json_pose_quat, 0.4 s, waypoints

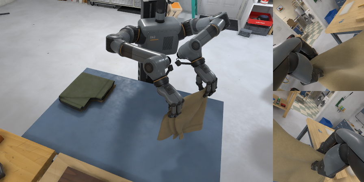R 782 -148 1086, 19 7 -98, 90 39 20, 3, tips 17 32 123, 24 50 125, 6 51 126, -13 48 121. L 700 29 1087, 19 9 -98, -90 -38 -21, 3, tips 14 -38 122, 24 -58 125, 6 -58 125, -13 -53 122. Base. Camera 1241 -412 1701, -70 15 -70, 20 98 0
{"right": {"position": [0.782, -0.148, 1.086], "rotation": [0.058, 0.545, 0.833, 0.082], "gripper": 0.003, "thumb": [0.017, 0.032, 0.123], "index": [0.024, 0.050, 0.125], "middle": [0.006, 0.051, 0.126], "ring": [-0.013, 0.048, 0.121]}, "left": {"position": [0.700, 0.029, 1.087], "rotation": [0.090, -0.828, 0.551, -0.057], "gripper": 0.003, "thumb": [0.014, -0.038, 0.122], "index": [0.024, -0.058, 0.125], "middle": [0.006, -0.058, 0.125], "ring": [-0.013, -0.053, 0.122]}, "base": [0.000, 0.000, 0.000]}

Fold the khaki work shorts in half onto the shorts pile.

{"right": {"position": [0.818, -0.116, 1.088], "rotation": [0.062, 0.488, 0.865, 0.098], "gripper": 0.000, "thumb": [0.022, 0.072, 0.103], "index": [0.022, 0.025, 0.111], "middle": [0.006, 0.035, 0.117], "ring": [-0.013, 0.047, 0.121]}, "left": {"position": [0.712, 0.048, 1.088], "rotation": [0.108, -0.862, 0.491, -0.059], "gripper": 0.000, "thumb": [0.022, -0.074, 0.103], "index": [0.022, -0.033, 0.113], "middle": [0.006, -0.045, 0.118], "ring": [-0.013, -0.051, 0.121]}}
